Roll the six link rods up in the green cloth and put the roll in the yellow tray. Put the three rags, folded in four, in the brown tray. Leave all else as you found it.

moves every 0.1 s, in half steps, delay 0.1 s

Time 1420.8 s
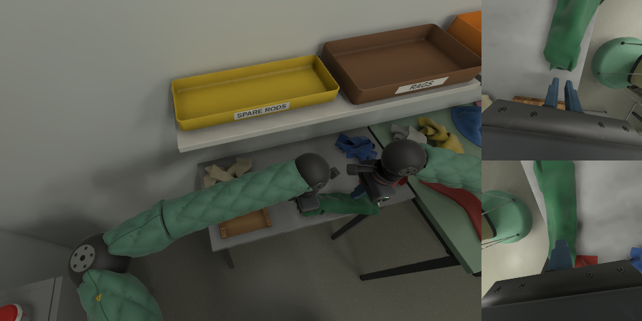C558 R589670319484599496486502599000e715642294 L543670314508600502516501401013e424629265

R548494499496506520500 L496496502504502490500
R548494499494506519506 L494498500504502490503
R547492501494504519500 L496498502502502489500
R546494502494504519500 L496500502502502489503
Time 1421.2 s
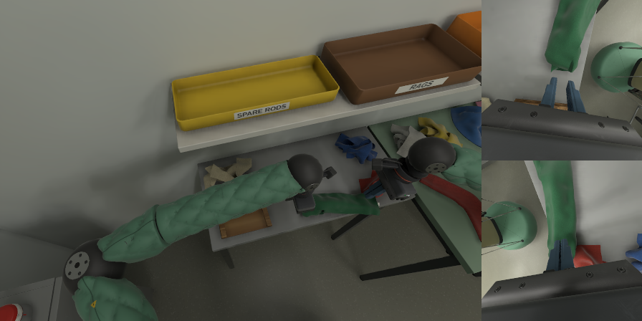C558 R600669320469595493490505599002e732643278 L543670314516599504515501401020e420632262

R543492500494504519500 L496498502502502491500
R540494500496504517505 L494496500504502493504
R537494500495504515500 L496496499502502491500
R533494499497504513500 L496498499501502493503
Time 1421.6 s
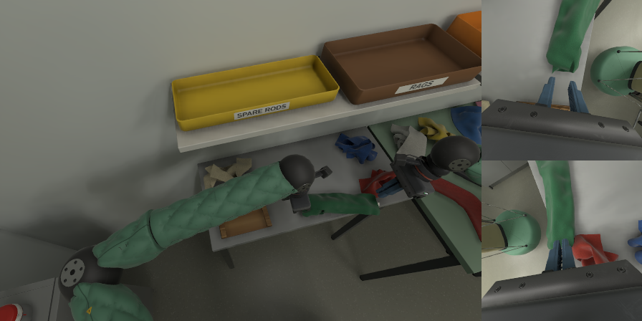C558 R609668320457590490492507599004e741642267 L542670315522597505513502401027e417635259

R525494498496504510500e522492469 L497500500501500496500
R518494500498502509500e517492478 L497498500501500496500
R510496501
hold
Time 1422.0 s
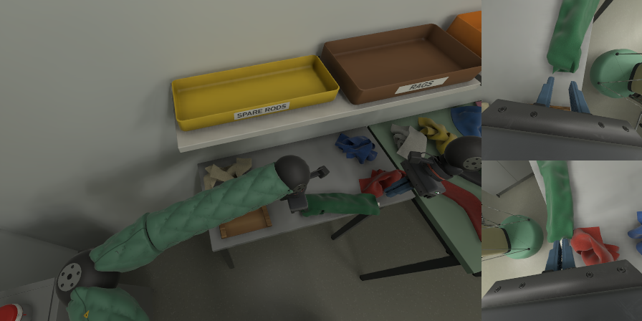C558 R613668321452587490493508599004e745640260 L542670315525597505513502401030e416636258

hold
R500496497500502500500
hold
hold
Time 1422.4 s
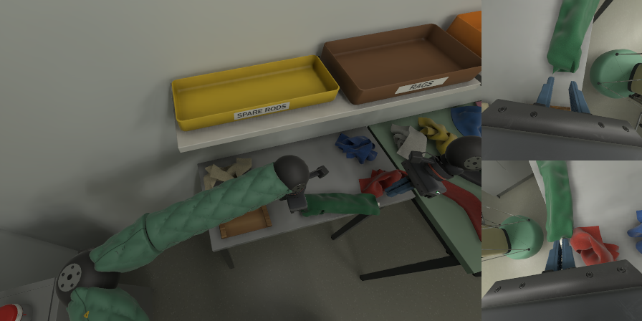C558 R614667321451587490494508599004e746639260 L542670315525597505513502401030e416636258

R498498496497506500500 L500498497500500500497
R500496494492512501500 L501500498502502501495
R502496494489516501500 L503500497
R502494494487518502500 L503500497
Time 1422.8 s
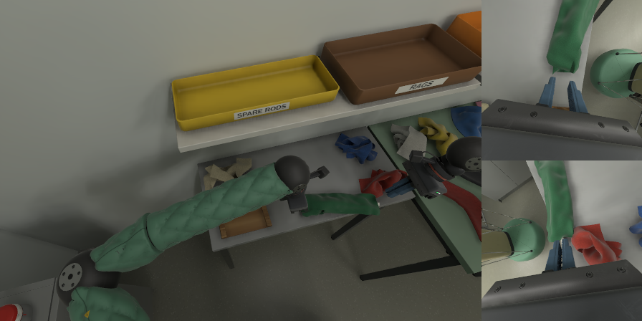C558 R614667320451586489500512599004e746639260 L542670315525597506512503401025e416636258

R501494493487520502500 L503500497500502500500
R501494493487522502500 L503502497500502503496
R501494493486524501500 L503502497500502503500
R504494493485524503500 L503500497500502503500
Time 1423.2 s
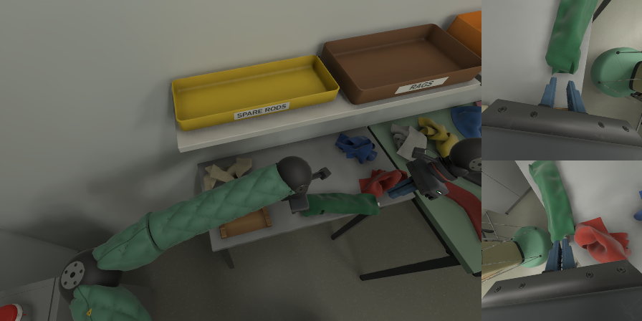C558 R614667319447584489516523596004e748639257 L543671315523597505511503401021e417636259

R504494493485526503500 L503502497
R505494491485528503500 L504502495502504501496
R502494491483528501500 L504502495500504503500
R502494491482528503500 L503502497
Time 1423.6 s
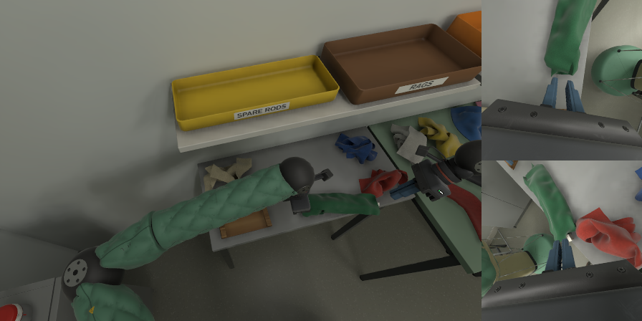C558 R615666318444582490534534588004e750637253 L544672315522597505508503400017e418636260

R504494493482530503500 L504502498500502503500
R504492493482532503500 L503504497500502503496
R504492493482532503500 L504502495500502503500
R504494493482532503500 L503504497500502503497
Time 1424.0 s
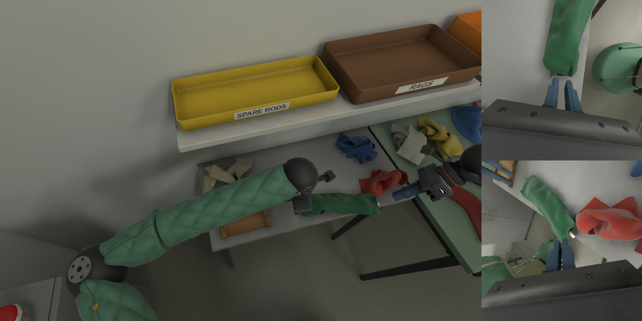C558 R616665317440580492551546573004e752636250 L545673315520598505507503400013e420636261

R504494493482532503500 L503502497
R504494493482532503500 L503502497500502500500
R504494493482532503500 L503504497502504501500
R504494493480532501500 L503504497
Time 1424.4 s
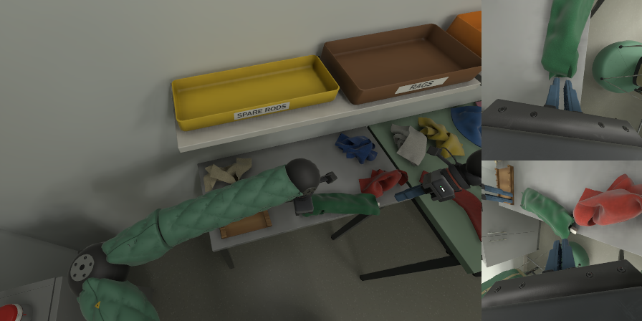C558 R618665316437578496565555552004e754634245 L546675314519598504505504400010e421636262

R504494495482530500500 L501502498500502503500
R504494495483530501500 L501504498499500502497
R504496495482530503500 L500504497499500502500
R502496494480530501500 L500504497
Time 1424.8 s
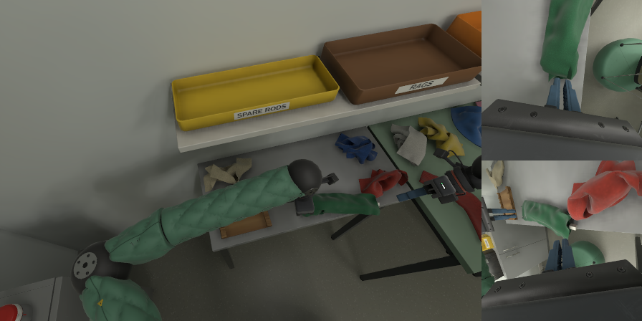C558 R618664315436577499573561532004e755633243 L546676314518598504505503400004e421636263

R501496496482530500500 L498504499
R503496497484528500500 L498506499500500503500
R503496497483526501500 L498508499e508498507
R501496498483526501500 L500508497
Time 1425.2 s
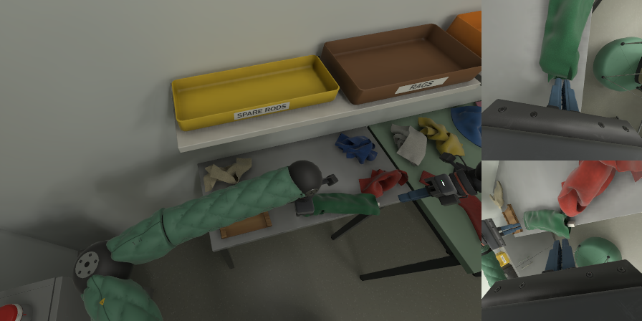C558 R619664315436577502577564505004e757632240 L546678314516599504504503400004e422636263

R501496498482526500500 L498508499
R501498498482524500500 L498510499
R498498499480524501500 L498510499500500503500
R498498499479526503500 L500512497
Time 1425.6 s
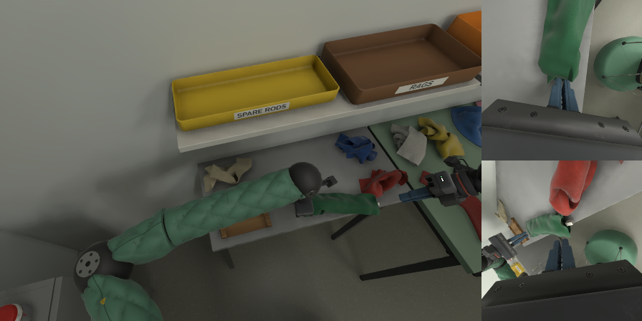C558 R620664315436577504576564485004e757631239 L546680314516599504504503400004e422637263

R501498498478526504500 L500510497
R501498498478526504500 L497510497
R500498497476526506500 L497510497
R498500499475528507500 L498510499499500502500
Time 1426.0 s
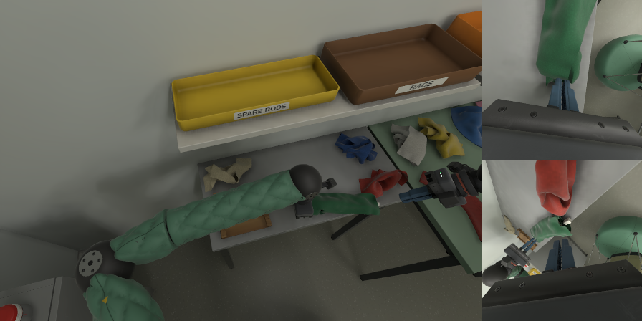C558 R620665315434575503567561458004e757631238 L546683314515599504504503400004e422638263

R498500499475528507500 L500508497
R498500499474526509500 L500506497
R498500499474526509500 L498506499
R498500499474526509500 L498502499
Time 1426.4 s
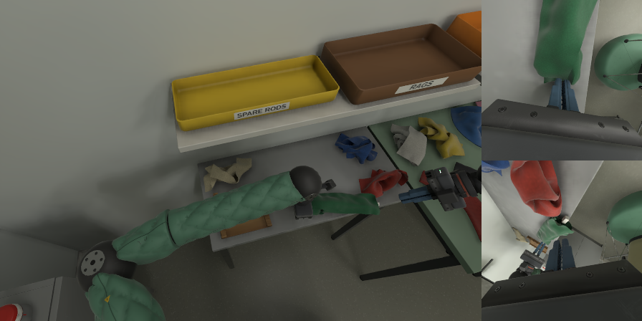C558 R620665315430571503553554435004e758631236 L546685314514599503504503400004e423639264

R498500499474528509500 L498500499
R498500499472528510500
R498500499474526512500
R498500499475524510500
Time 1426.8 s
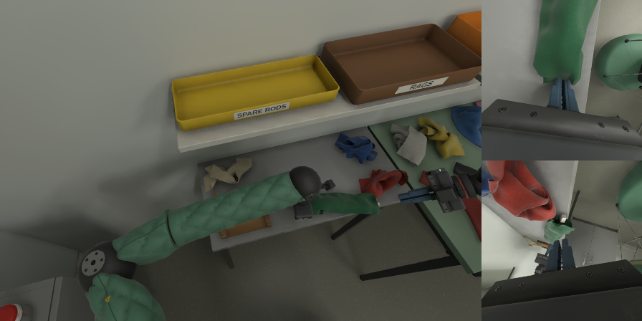C558 R620666315425566503535543417004e759630234 L546685314514599503504503400004e423639264

R498502499475524510500
R497502500477524512500
R499502502477524512500
R498502499478522510500
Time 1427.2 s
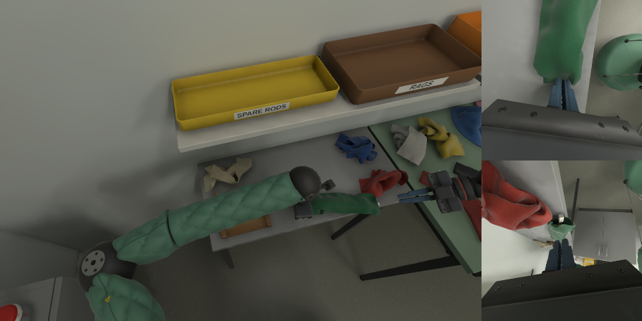C558 R620667316421561505516529406004e760629232 L546685314514599503504503400004e423639264

R498504499478520510500
R498504499481520510500
R499504502484518510500
R499504502484516510500
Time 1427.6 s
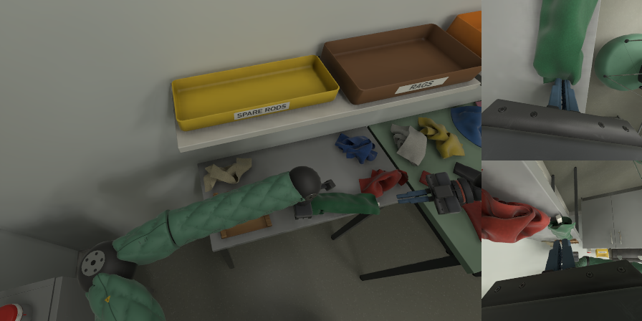C558 R620668316418556508501516401004e761628229 L546685314514599503504503400004e423639264

R497504500485514508500
R498504499486512507500
R498504499489510506500
R500506500492510506500
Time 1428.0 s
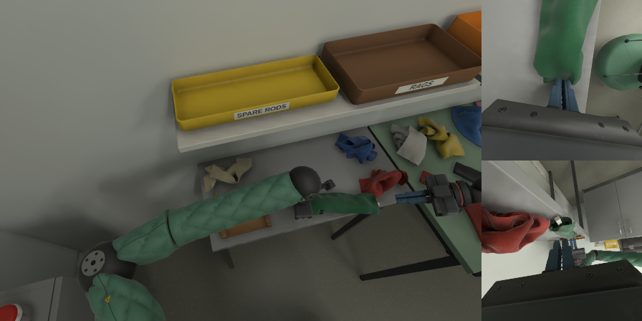C558 R620670316416553510491505401004e761628228 L546685314514599503504503400004e423639264

R500506500495508506500
R498508499496504505500
R497510500497502503500
R496512499499502502500
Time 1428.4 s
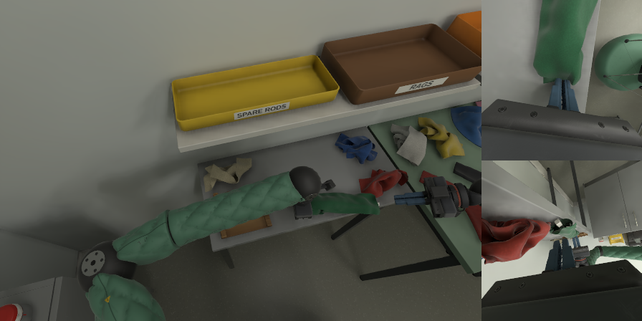C558 R620672317414550512488502401004e761628228 L546685314514599503504503400004e423639264

R494516500500502503500
R494520500500500503500
R494524500
R493524499499500502500
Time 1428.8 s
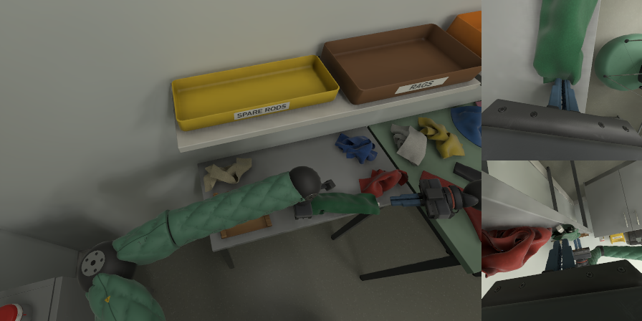C558 R619677317413549512487501401004e761630229 L546685314514599503504503400004e423639264

R493522499
R493522499500500503500
R494518500
R496512499
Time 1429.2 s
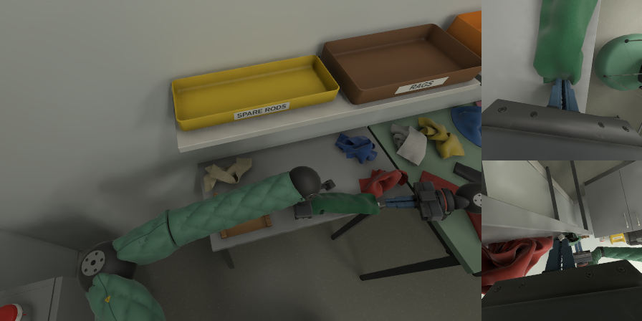C558 R618682318413547512487501401004e760632231 L546685314514599503504503400004e423639264

R497504500
hold
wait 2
R498498499 L500500497
hold
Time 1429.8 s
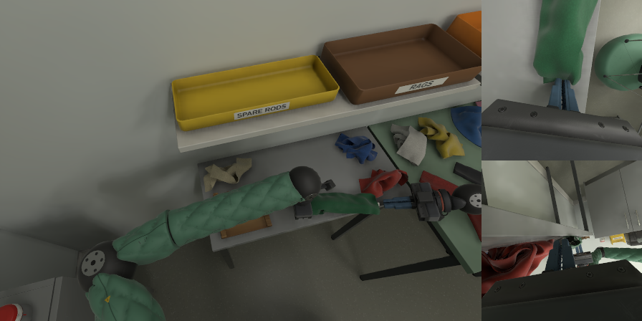C558 R617683318413547512487501401004e760632231 L546685314514599503504503400004e423639264

R497500497 L498502499
hold
R494498498
R491496498
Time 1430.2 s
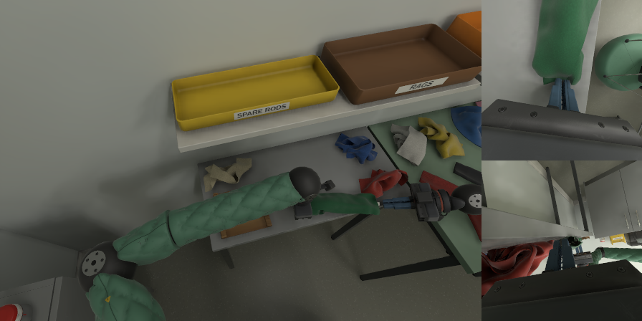C558 R617683318413547512487501401004e760632232 L546686314514599503504503400004e423640264

R489496498
R486496498
R483498498
R483498498e494504522
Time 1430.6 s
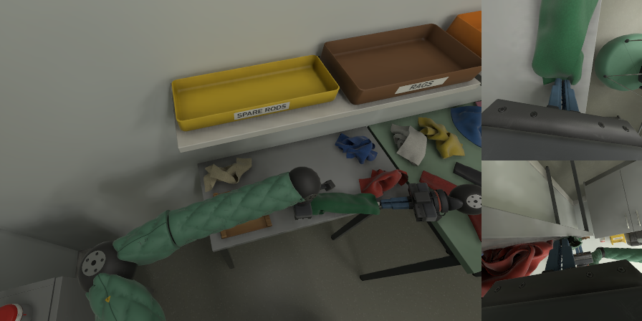C558 R615683318413547512487501401004e759633233 L546686314514599503504503400004e423640264

R483496498e493506520 L500498497
R483494498
R484498497
R487498497
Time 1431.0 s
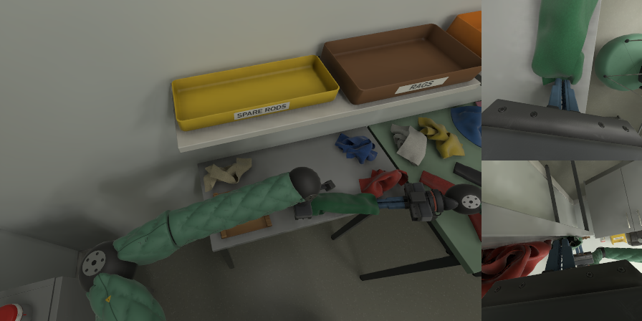C558 R612683318413547512487501401004e758634236 L546686314514599503504503400004e423640264

R487498497
R490498496
R494498498
hold
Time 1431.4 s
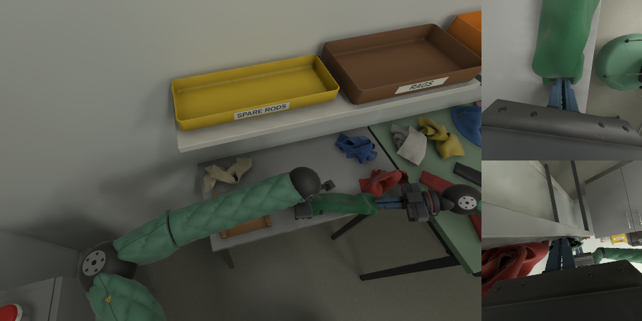C558 R610684318413547512487501401004e757635237 L546686314514599503504503400004e423640264

hold
hold
hold
hold
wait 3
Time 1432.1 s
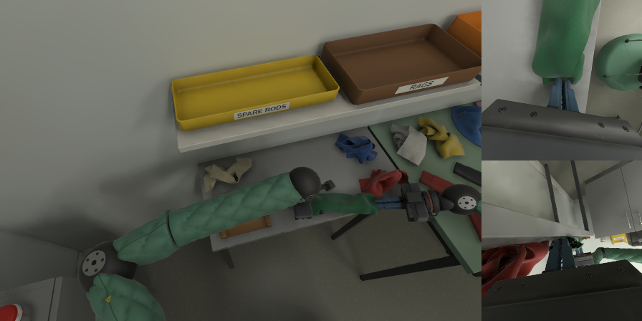C558 R609684318413547512487501401004e757635237 L546686314514599503504503400004e423640264

hold
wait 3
R496496499
R493496499
R490498499499500502500
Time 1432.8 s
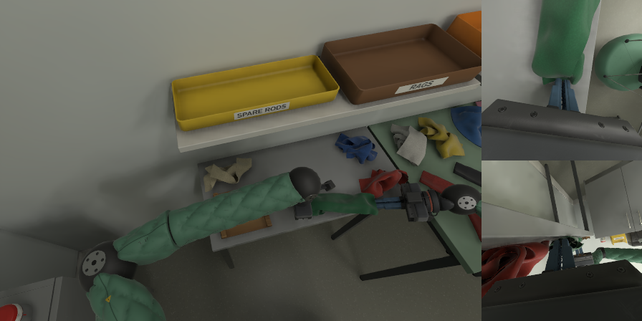C558 R609683318413547512487501401004e757635238 L546686314514599503504503400004e423640264

R489498501500498503500
R489498501
R489498501502498501500
R489496501500498503500
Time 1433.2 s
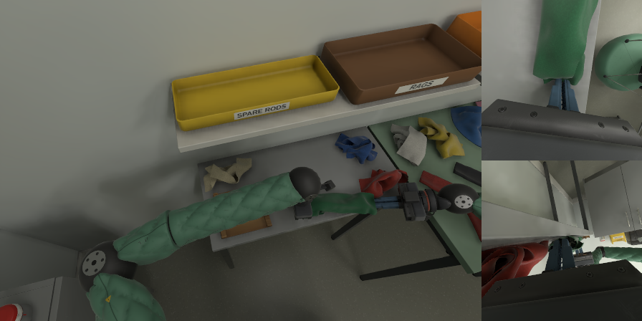C558 R607684318412546511488500401004e756637240 L546686314514599503504503400004e423640264

R489496501500498503497
R489498501
R489498501500498500500
R490496499500498500507
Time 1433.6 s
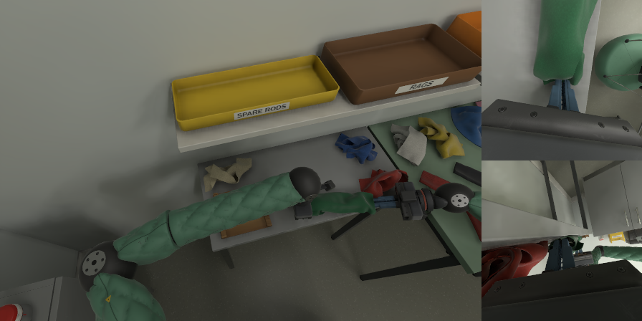C558 R605684319411545510489500401000e755638242 L546686314514599503504503400004e423640264

R493496499
R496498499502500501500
R498498499502500501497
hold
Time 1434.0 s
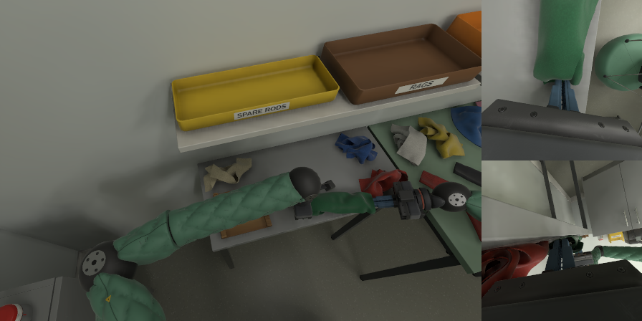C558 R604684319411544509490501401004e755639242 L546686314514599503504503400004e423640264

hold
R498496499500500500507
hold
hold
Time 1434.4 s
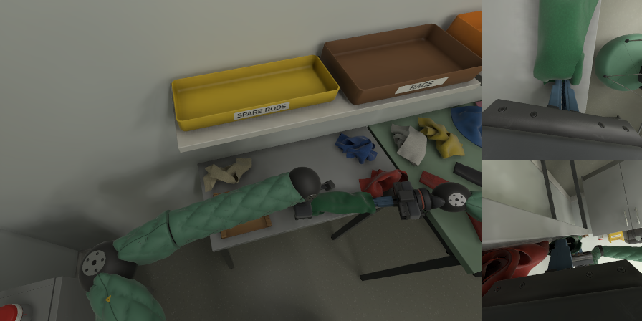C558 R604684319411544509490500401000e755639242 L546686314514599503504503400004e423640264

hold
R497496497500500500497
hold
hold
